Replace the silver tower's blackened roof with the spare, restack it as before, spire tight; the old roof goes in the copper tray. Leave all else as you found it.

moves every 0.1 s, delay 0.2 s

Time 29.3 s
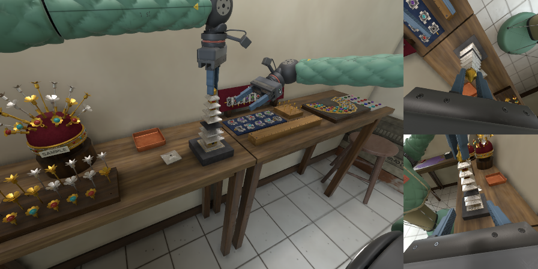C533 R539564398419542460456500590072e665519325 L510547385500600500470500405025e401500320

L499499498500445501500
L499499498499445501500e514480494
L499499498500444500500
L499499498500444500500
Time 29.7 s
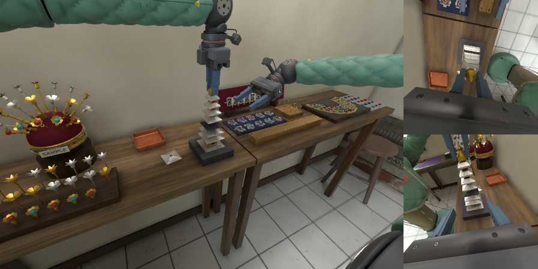C533 R539564398419542460456500590072e665518325 L510547385500600500547500412025e403491316

L499499498500444500500e517479491
L499499498500444501500
L499499498500445501500
L499499498500444500500
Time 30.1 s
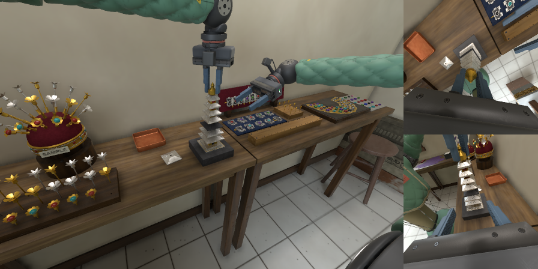C533 R539564398419542460456500590072e665518325 L510547385500600500598500481025e408478310

L499499498500444500500e524478490
L499499498500445501500
L500499498500446501500
L499499498500445500500
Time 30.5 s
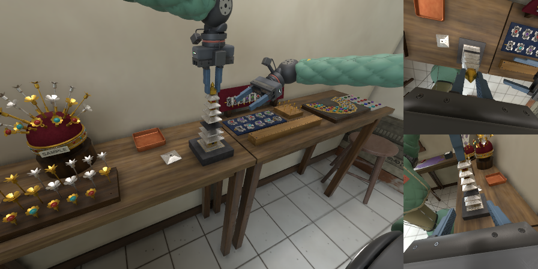C533 R539563399419542460456500590072e665518325 L510547385501600500587499549025e413470305

L499499498500444500500
L499499498500445500500e535480488
L499498498500454501500
L500498498500466501510
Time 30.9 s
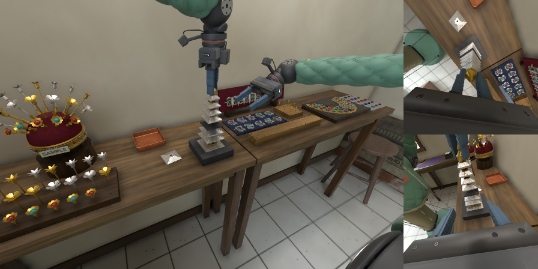C533 R539563399419542460456500590072e664518325 L510547385501600500518499598025e425457296

L499498498500480500500
hold
hold
L500499499500504500500
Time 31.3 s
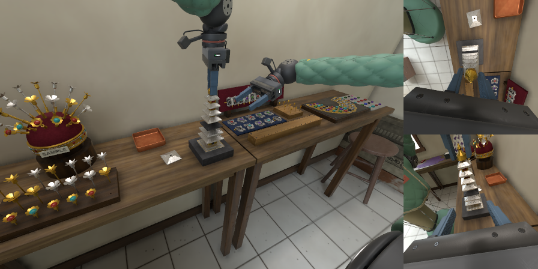C533 R538564399419542460456500590072e664518325 L510547385500600501485500599035e430452292

L501499499500523500500
L500499498500543500500
L498499499500554500500
L498499499500558500500
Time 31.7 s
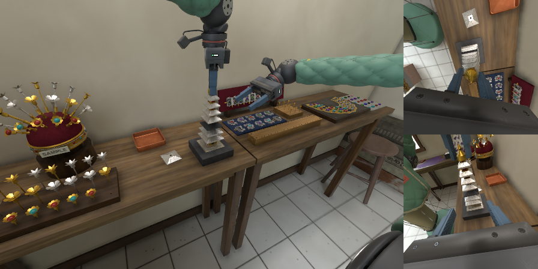C533 R538564399419542460456500590072e664518325 L510547385500600500515500599035e425456296

L500499499500557500500
L501498498500558500500e484531524
L500498498500557500500
L499498498500557500500
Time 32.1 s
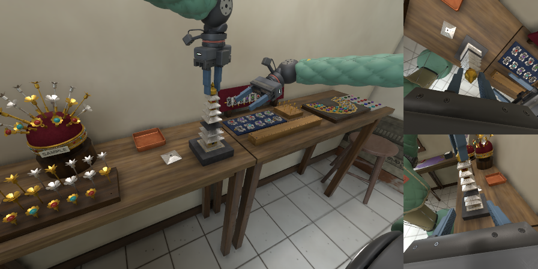C533 R539564399419542460456500590072e665518325 L510547385500600500583500556035e415467304

L499499499500557500500
L500499499500557500500
L500499498500558500500e492531519
L499499498500556500500
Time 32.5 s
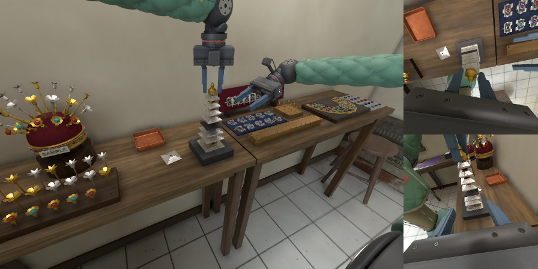C533 R539564398419542460456500590072e665518325 L510547385500600500598500478035e408479311

L499498498500557500500
L499499498500557499500e496530517
L500499499500557499500
L500499499500558500500
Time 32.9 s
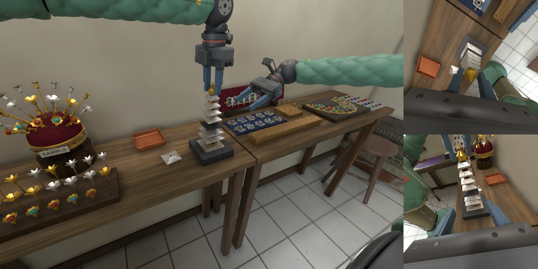C533 R539564398419542460456500590072e665518325 L510547385500600500552500415035e403489316

L500499498500558500500
L500499498500558500500e501526513
L500499498500558500500
L500498498500557500500
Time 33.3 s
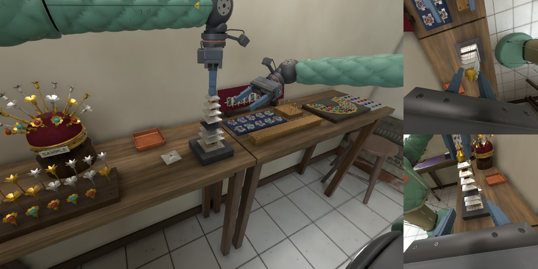C533 R539564398419542460456500590072e665518325 L510547385500600500473500404035e401499320

L500499498500558500500
L499499499500557500500e504522511
L499499499500547500500
L499498499500537500500
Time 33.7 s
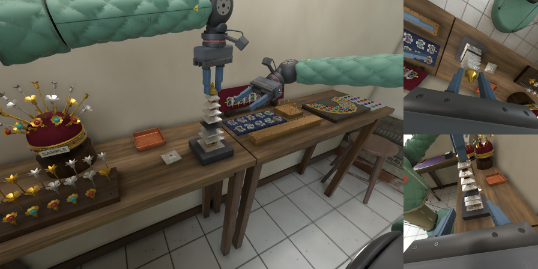C533 R539564398419542460456500590072e665518325 L510547385500600500412500453035e400508323

L499499498500521500500
L500498498500508500500
hold
L500498499500500500465
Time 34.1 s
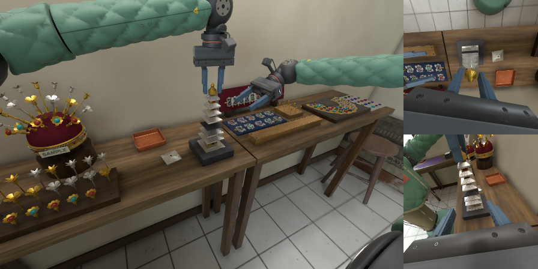C533 R539564398419542460456500590072e665519325 L510547385500600500401500486035e400511325

hold
hold
hold
hold
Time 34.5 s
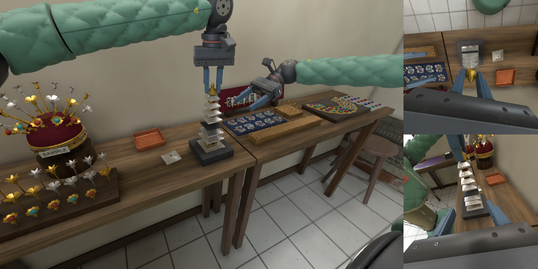C533 R539564398419542460456500590072e665519325 L510547385500600500401500486025e400511325

hold
L499499498501479500500
L499498498501458500500
L499498498500447500500e506485496
L499498498500447500500
L499498498500446500500
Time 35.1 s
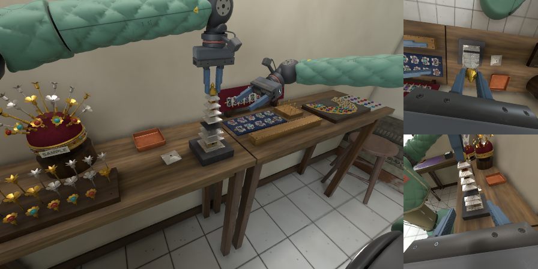C533 R539564398419542460456500590072e665519325 L510547385500600500413500451025e400507323

L499498498500447500500
L499498498500447500500e509482495
L499498498500447501500
L499498498500447501500
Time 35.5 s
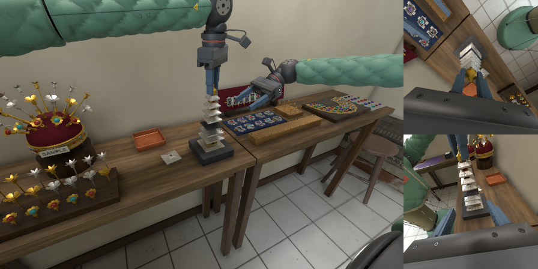C533 R539564398419542460456500590072e665518325 L510547385501600500470500405025e401499320

L499498498500446500500
L499498498500446500500e512481494
L499498498500447500500
L499498498500447501500
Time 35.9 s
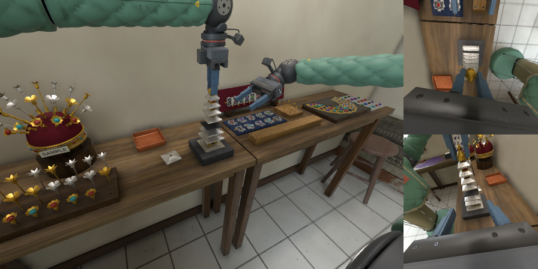C533 R539564398419542460456500590072e665518325 L510547385501600500544500410025e403490316

L499497498500449501500
L499497499500457500500e516483494
L499497499500466500500
L499496498500481500500
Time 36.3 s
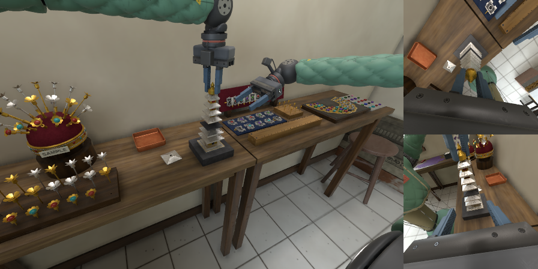C533 R539564398419542460456500590072e665518325 L510547385500600500589500454025e406483312

L500496498
hold
hold
hold
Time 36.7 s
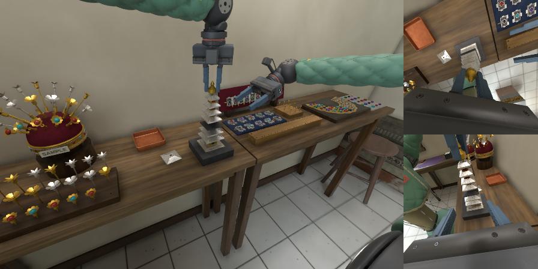C533 R539563398419542460456500590072e665518325 L510546385500600500599500484025e408478310

L499492499
L498487500
L489486506500499500500
L479489513
L466493522500498500500
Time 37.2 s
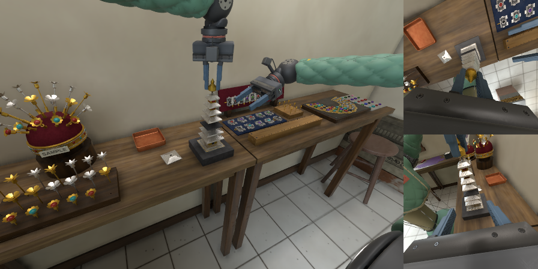C533 R539563398419542460456500590072e665518325 L510543385500600500599500484025e408477309

L460499528501498500500
L457508529501497500500
L461517526
L470531520500498500500
